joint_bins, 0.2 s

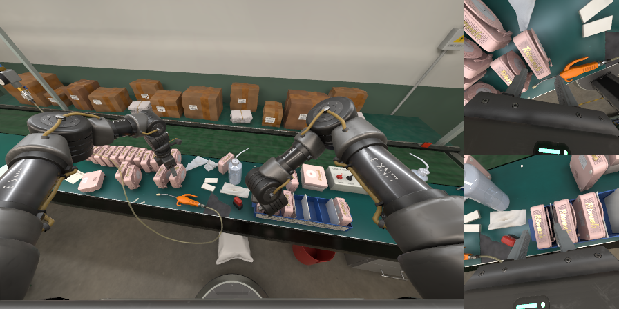R joints 92 2 -132 120 -75 -45 43, 471 -139 137, 54 -9 -84, -16 -99 0, 50. L joints 88 26 -114 66 -66 8 81, 617 303 133, 0 0 -100, -77 -63 0, 56. Torso joints 800. Base. Head 0 46. Camera 131 0 747, 70 0 -72, 0 -100 0

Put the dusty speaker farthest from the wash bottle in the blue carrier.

128 128 128 128 128 128 128 116 130 127 122 125 132 133 100 129 128 128 128 128 128 128
